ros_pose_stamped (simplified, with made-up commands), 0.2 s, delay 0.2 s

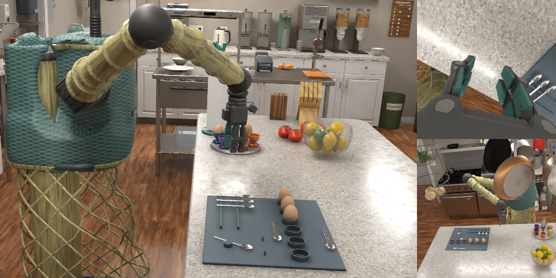R 606 -149 140, -1 1 -100, 42 -91 -1, 53. Base. Camera 750 -1898 665, -13 95 -28, 99 15 4
pose: {position: {x: 0.6060, y: -0.1487, z: 0.1403}, orientation: {x: -0.976, y: -0.216, z: 0.005, w: 0.004}}
gripper: {position: 0.0534}
base: {forward: 0.0000, left: 0.0000, turn_left: 0.000}

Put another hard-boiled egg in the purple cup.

pose: {position: {x: 0.6637, y: -0.2378, z: 0.1365}, orientation: {x: -0.954, y: -0.300, z: 0.001, w: 0.001}}
base: {forward: -0.0001, left: 0.0000, turn_left: 0.000}
